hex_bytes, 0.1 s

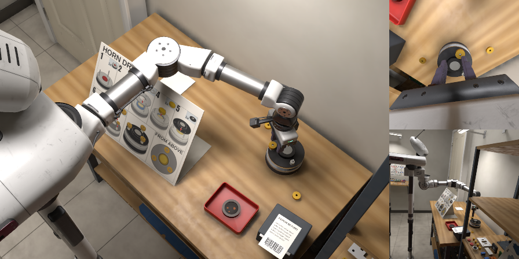R 237 1267 722, 0 100 1, -31 -1 95, 34. Base. Camera 2195, -1 85 52, 100 1 0

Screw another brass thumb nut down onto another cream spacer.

82372080A7FE7FE52CAD4800800800
